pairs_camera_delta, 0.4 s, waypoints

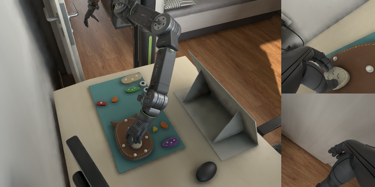R -387 -567 1708, 26 59 77, -90 44 -3, 81, tips 13 -10 103, 18 89 104, 3 90 105, -11 90 102, -24 88 86. L -23 184 868, 0 67 74, 72 -51 47, 25, tips 13 -21 104, 21 -58 105, 5 -58 105, -8 -34 55, -18 -33 50. Base. Camera 1571, 0 -67 -74

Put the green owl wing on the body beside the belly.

R: position x=+0 y=+0 z=+0 rotation rx=-0.1 ry=+0.1 rz=-0.1 | L: position x=-7 y=-59 z=+26 rotation rx=+2.1 ry=+16.7 rz=+20.6 grip=+43 thumb thumb_x=-1 thumb_y=+22 thumb_z=+0 index index_x=+0 index_y=-21 index_z=+0 middle middle_x=-1 middle_y=-21 middle_z=+0 ring ring_x=+0 ring_y=+0 ring_z=+0 little little_x=+0 little_y=+0 little_z=+0 | base forward=+0 left=+0 turn_left=+0.0
